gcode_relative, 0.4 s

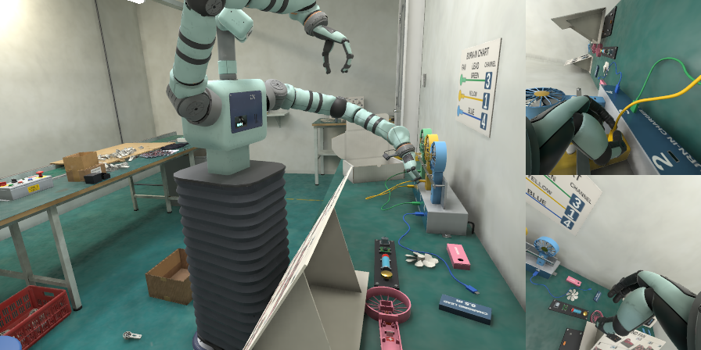R 428 -54 514, 0 0 -100, 99 -15 0, 35, tips 12 15 104, 18 63 106, 4 63 105. L 594 332 99, 49 12 -86, -23 97 0, 0, tips 15 -28 91, 16 -45 91, 5 -38 53. Base. Camera 761 -918 485, -55 79 -27, 83 55 -7

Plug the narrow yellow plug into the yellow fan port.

T1 G91 G1 X0.0 Y0.1 Z0.0 A0.0 B0.0 C0.0 S35.2
T2 G91 G1 X1.9 Y-1.5 Z-0.9 A0.0 B0.0 C0.0 S0.0
